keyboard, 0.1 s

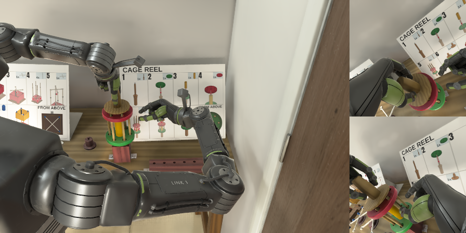R -106 638 861, -94 34 -6, -6 1 100, 13, tips 15 28 124, 15 68 126, 6 44 74, -10 40 66, -22 39 60. L -190 565 855, 1 100 0, 14 0 -99, 27, tips 15 -26 125, 24 -68 125, 7 -67 126, -10 -40 66, -22 -40 59. Base. Camera 836, 1 60 80, 100 -1 0

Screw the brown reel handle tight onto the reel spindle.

R> d1 L> e3 x17 thumb 1 -11 -3 index -1 3 -1 middle -1 4 -2 little 0 0 -1
